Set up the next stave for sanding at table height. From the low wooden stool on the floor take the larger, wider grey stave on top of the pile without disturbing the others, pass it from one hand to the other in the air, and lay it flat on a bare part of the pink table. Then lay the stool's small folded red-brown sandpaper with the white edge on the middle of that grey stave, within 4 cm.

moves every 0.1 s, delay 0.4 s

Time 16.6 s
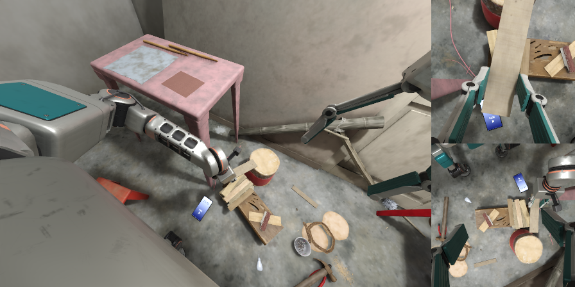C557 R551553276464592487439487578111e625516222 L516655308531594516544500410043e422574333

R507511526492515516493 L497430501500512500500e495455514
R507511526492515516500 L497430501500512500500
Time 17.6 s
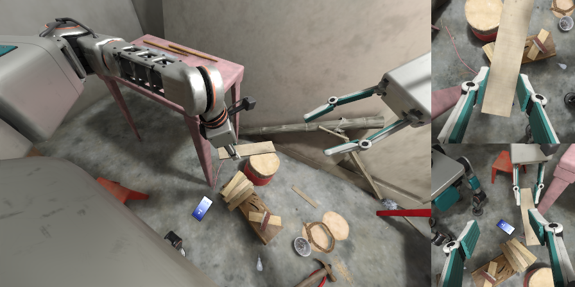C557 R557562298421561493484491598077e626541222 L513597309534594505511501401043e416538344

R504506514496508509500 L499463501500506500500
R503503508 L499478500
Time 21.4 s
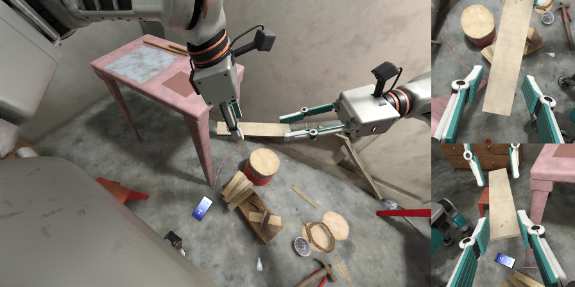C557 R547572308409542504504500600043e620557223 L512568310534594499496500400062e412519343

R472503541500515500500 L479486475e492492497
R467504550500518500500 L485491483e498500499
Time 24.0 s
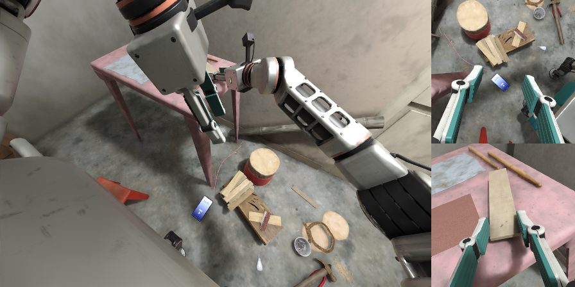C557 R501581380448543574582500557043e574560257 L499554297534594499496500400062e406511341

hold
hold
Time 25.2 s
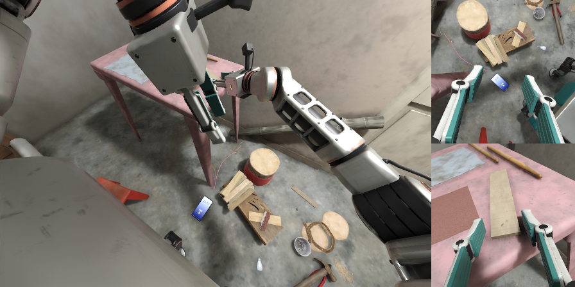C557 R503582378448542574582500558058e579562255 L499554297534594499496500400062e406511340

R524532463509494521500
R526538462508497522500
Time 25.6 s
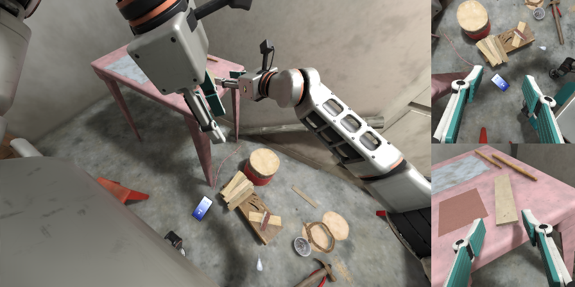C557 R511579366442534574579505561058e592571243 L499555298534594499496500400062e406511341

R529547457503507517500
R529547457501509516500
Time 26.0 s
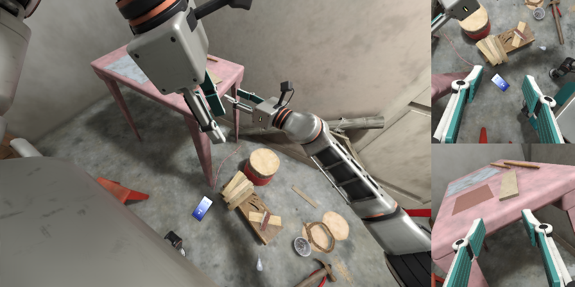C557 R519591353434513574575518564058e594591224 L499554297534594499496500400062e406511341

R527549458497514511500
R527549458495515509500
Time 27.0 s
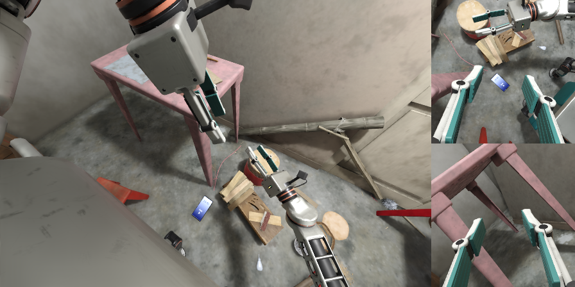C557 R542631317464504593584545530058e573616171 L499554297534594499496500400062e406511341

R520554461482515498500
R519556460481514496500
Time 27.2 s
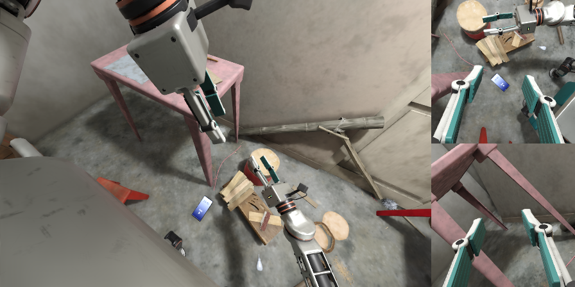C557 R546640310473510596585548519058e572616164 L499554297534594499496500400062e406511341

R517556461480513495497
R515556462479512495497
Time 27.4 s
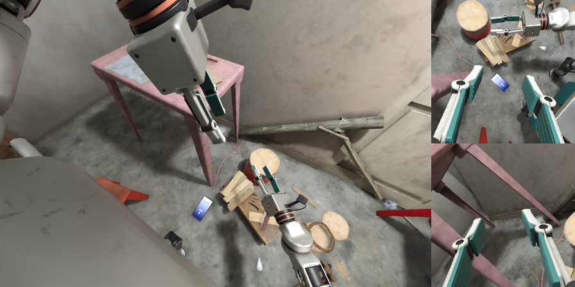C557 R549649304482518597587549506058e577614160 L499554297534594499496500400062e406511341

R514554463478511495500
R513553465478510494500
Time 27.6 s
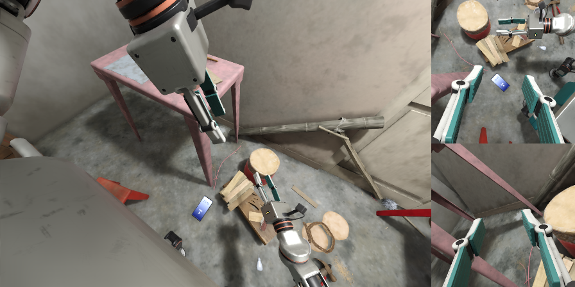C557 R552658297491528596587549494058e583611158 L499554297534594499496500400062e406511341

R512552465477508494500
R510551466477507494500
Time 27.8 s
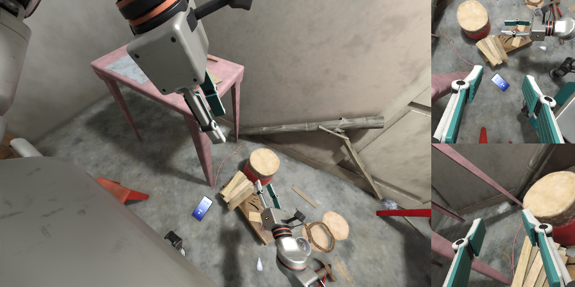C557 R555667291499538592588545482058e584610157 L499554297534594499496500400062e406511341

R509549468477506494500
R508548468477505494500
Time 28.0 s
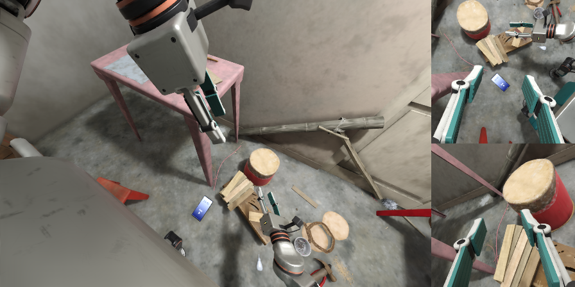C557 R558676285506549587587540471055e585610157 L499554297534594499496500400062e406511341

R508547469477504494500
R508544470478503494500
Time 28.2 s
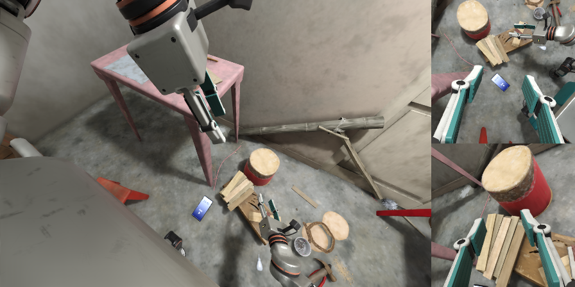C557 R560685279512560579587532463055e585611158 L499554297534594499496500400062e406511341

R506540474479503495500
R505532479483502496500
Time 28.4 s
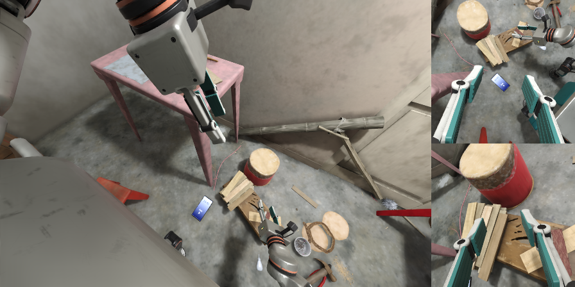C557 R561693273516569571587524456055e583611160 L499554297534594499496500400062e406511341

R504524484487501497500
R503514490492501498500
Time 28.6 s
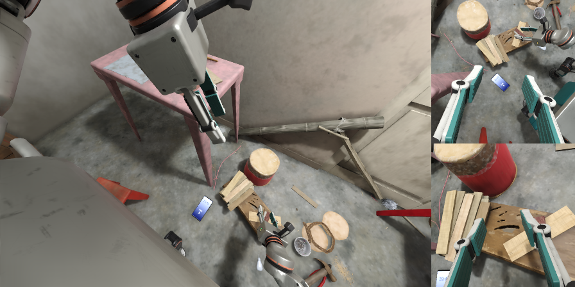C557 R563701268520577561586515452055e582612162 L499554297534594499496500400062e406511341

hold
hold
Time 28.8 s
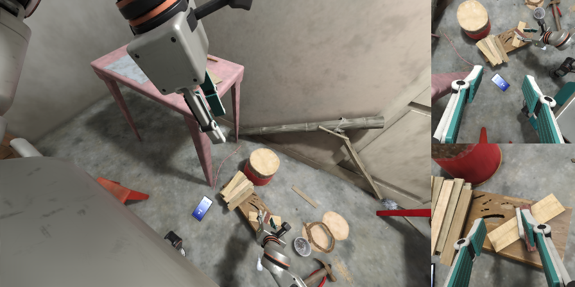C557 R563708264524583551586507449055e580614164 L499554297534594499496500400062e406511341

hold
R505513495
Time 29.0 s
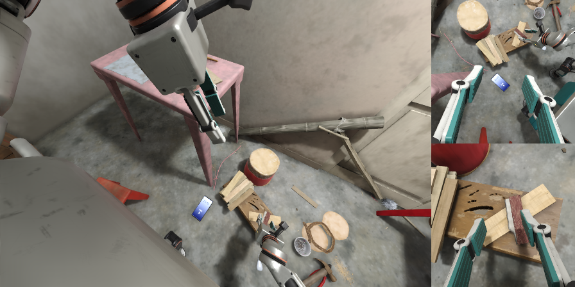C557 R564712261525586545586502448055e579614166 L499554297534594499496500400062e406511341

R508526491500501499490
R509539490499502499500
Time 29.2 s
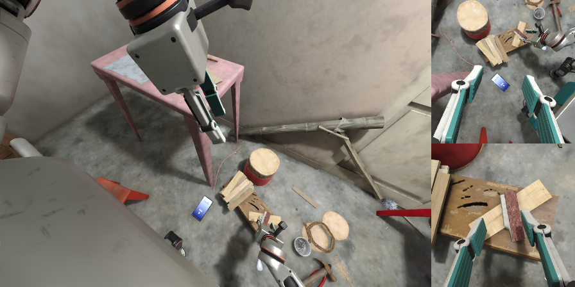C557 R564713260526586543585501448055e579614166 L499554297534594499496500400062e406511341

R506543493500502500490
R503539496
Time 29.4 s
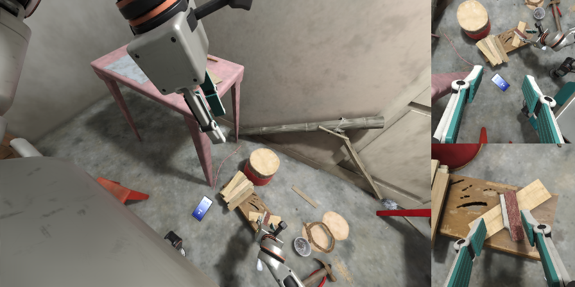C557 R564713260526587543585500448055e579614166 L499554297534594499496500400062e406511341

R501531497
R500518499
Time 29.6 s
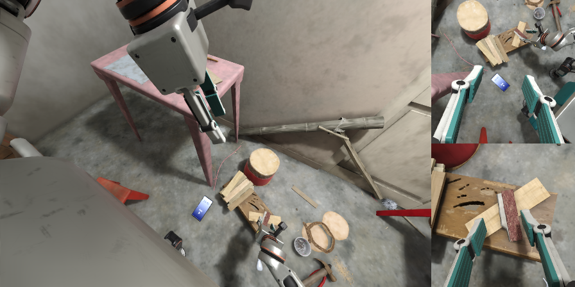C557 R566718259527586543585500447047e577615167 L499554297534594499496500400062e406511341

R500508500
hold
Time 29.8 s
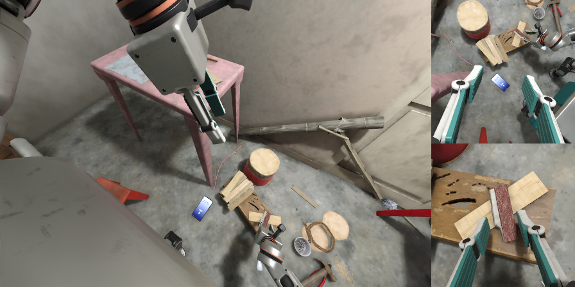C557 R567725258528586542584500446044e575616170 L499554297534594499496500400062e406511341

hold
R500500500499500500477
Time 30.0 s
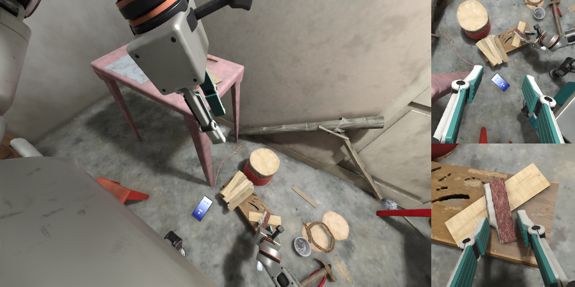C557 R567730257527586542584500446044e573617172 L499554297534594499496500400062e406511341

hold
hold
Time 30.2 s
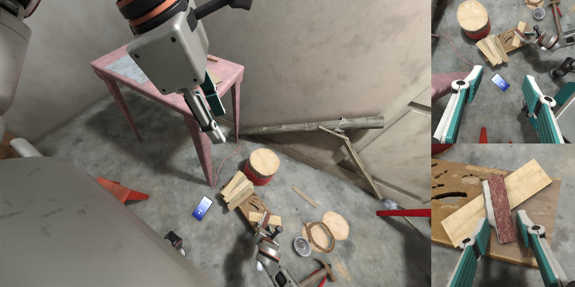C557 R567731257527586542584500446044e573617173 L499554297534594499496500400062e406511341

R500500500500500500500
hold
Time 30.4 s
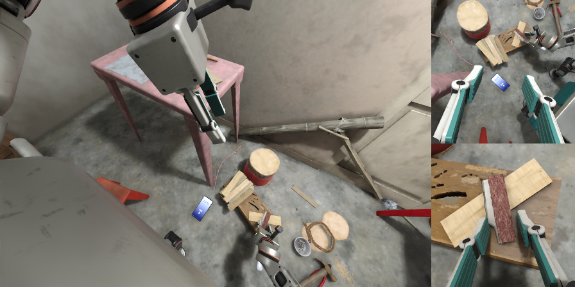C557 R567731257527587542584500446044e573617173 L499554297534594499496500400062e406511341

hold
R500500500500500500497
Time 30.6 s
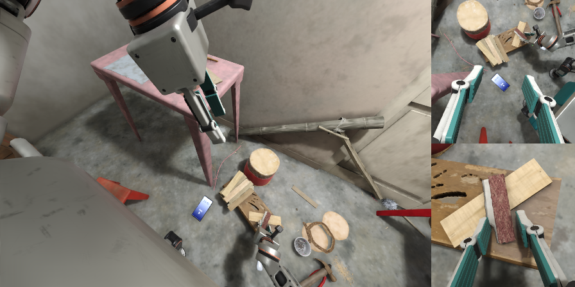C557 R567731257527587542584500446023e573617173 L499554297534594499496500400062e406511341

hold
R500499500
R500491500
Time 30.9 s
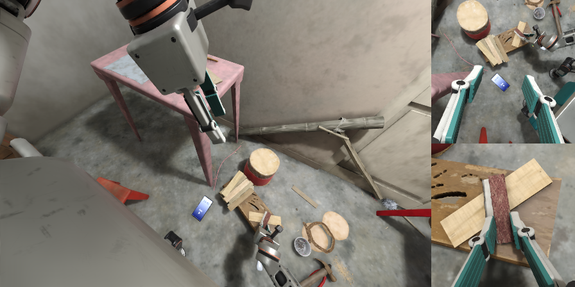C557 R567731257527587542584500446022e573617173 L499554297534594499496500400062e406511341

R500481500
R500468500
R500461500
R500461500
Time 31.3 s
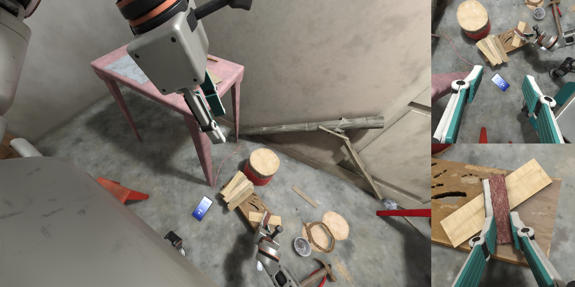C557 R567731257527587542584500446022e573617173 L499554297534594499496500400062e406511341

R500467499
R500478500
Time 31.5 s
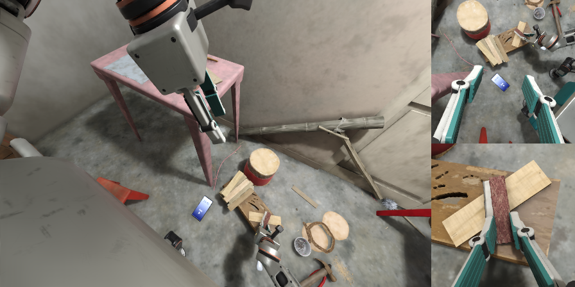C557 R567728257527587542584500446022e575616170 L499554297534594499496500400062e406511341

hold
hold
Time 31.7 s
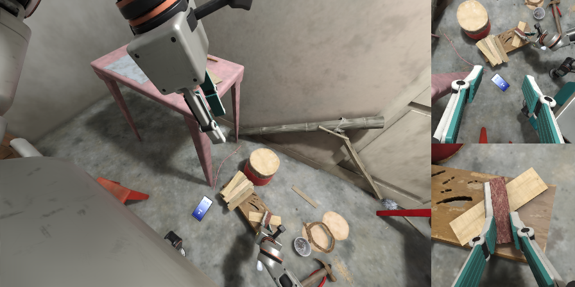C557 R567721257527587542584500446022e578615166 L499554297534594499496500400062e406511341

hold
hold
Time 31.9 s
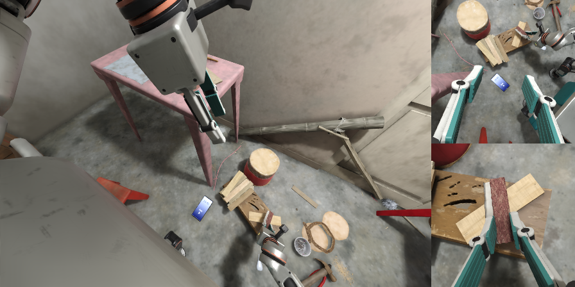C557 R567715257527587542584500446022e579614164 L499554297534594499496500400062e406511341

R497489506501496500500
R494475513501492500500
